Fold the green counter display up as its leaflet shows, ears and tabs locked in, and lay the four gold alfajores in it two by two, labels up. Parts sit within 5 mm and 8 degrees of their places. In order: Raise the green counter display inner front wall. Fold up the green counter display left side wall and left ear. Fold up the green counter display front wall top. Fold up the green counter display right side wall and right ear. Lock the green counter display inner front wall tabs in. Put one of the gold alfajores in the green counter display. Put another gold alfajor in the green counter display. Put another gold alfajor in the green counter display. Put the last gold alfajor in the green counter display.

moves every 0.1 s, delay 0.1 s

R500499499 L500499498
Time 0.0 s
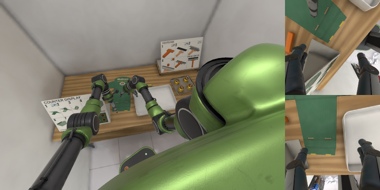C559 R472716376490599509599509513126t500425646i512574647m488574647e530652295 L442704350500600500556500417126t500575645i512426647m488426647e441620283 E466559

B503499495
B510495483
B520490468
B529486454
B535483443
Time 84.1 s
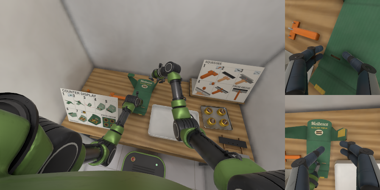C558 R530675395500595532597507479039t500471646i512526646m488528646e554637289 L481722369465583544593536506050t500535645i512468647m488468647e454656264 E512558

R504508518i500503501
R502506509i500501500 Lt500511501
Lt500510501
Lt500509502
hold
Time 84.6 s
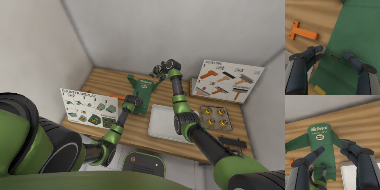C558 R531677399499595530596510472040t500471645i512528647m488528646e554634292 L481722368465583543593536506051t500537646i512468647m488468647e454656263 E512558

Lt500508502
Lt500508501
R500500500 Lt500507501
R500500501
Lt500506501
hold
Lt500505500
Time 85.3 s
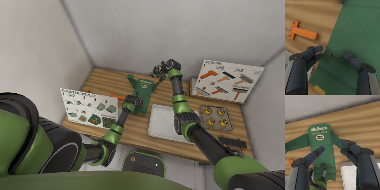C558 R531677400499595531596510473040t500471645i512528647m488528646e554634292 L482722368466583543593536506050t500536646i512468647m488468647e454656263 E512558

hold
Lt500505500
Lt500504501
R498495500501499500500t500498500i500502500m500502500 Lt500504501
R497485501503496499500
R502475501505495499500t500497500i500502500m500503500 Lt500503501
R514468498504495499500
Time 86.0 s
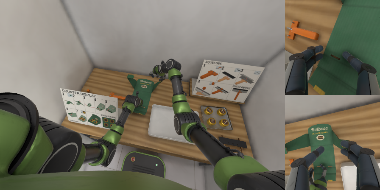C558 R530675400498595532596510475043t500469645i512530647m488529646e554634292 L482722368466583543593536506050t500535646i512468647m488468647e454656263 E512558

R529472493503496500500i500501500
R541481490502497502500 Lt500502501
R548494487501498504500
R550505487501498506500
R543514489501498506500 Lt500502501
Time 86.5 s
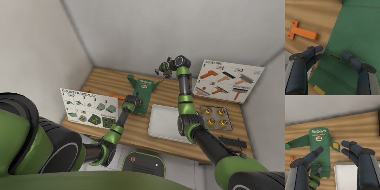C558 R544666397495593536597513480046t500468645i512531647m488531647e562637289 L482722368466583543593536506049t500534646i512468647m488468647e454656263 E512558

R530520492501498505500 Lt500501501
R517519495501499504500
hold
R502506499
hold
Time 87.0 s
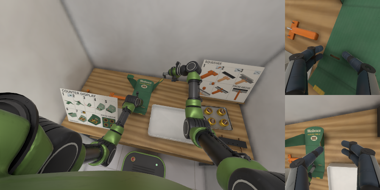C558 R554673394488592537596520482046t500468645i512531647m488531647e566638286 L481722368466583543593536506049t500534646i512468647m488468647e454656263 E512558

hold
Lt500501500
hold
hold
R499499499 Lt500500501
R498498499
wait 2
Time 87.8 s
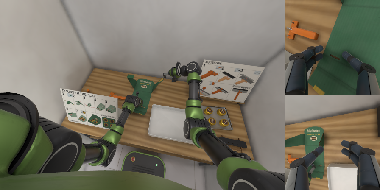C558 R554673394488592537596520482046t500468645i512531647m488531647e566638286 L482722368466583543593536506048t500534646i512468647m488468647e454656263 E512558

hold
R495496491
R489492482 L496506495
R482489469503501501500 L494506488
R476488459507504503500t500504500i500496500m500496500 L493506479
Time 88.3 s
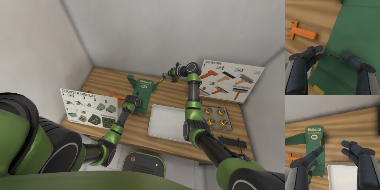C558 R552671391488592537596520482046t500468645i512531647m488531647e565640284 L481722368465583543593536506048t500533646i512468647m488468647e454656263 E512558

R472492453514508507500t500505500i500495500m500495500 L492505471t500501500
R472497454518510510500t500505500i500495500 L492505467
R478504468517509510500t500505500i500495500m500495500 L492504467t500503500
R485510485511506507500t500502500i500499500m500499500 L493504470t500505501
R492510498506503504500t500504499i500497499m500497499 L496504479
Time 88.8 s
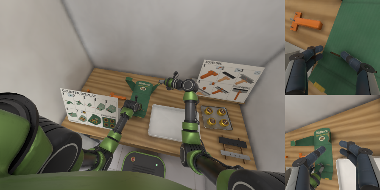C558 R542670376484581557591534477033t500474645i512525647m488525646e561653257 L479723357465583543593536506045t500530645i512468647m488468647e450656253 E512558

Rt500503500i500497500m500497500 Lt500505501
R499503501t500504499i500497499 Lt500506501
Rt500508498i500494499m500494499
Rt500501500i500499500m500499500 Lt500507501
Rt500498501i500501501 Lt500508501
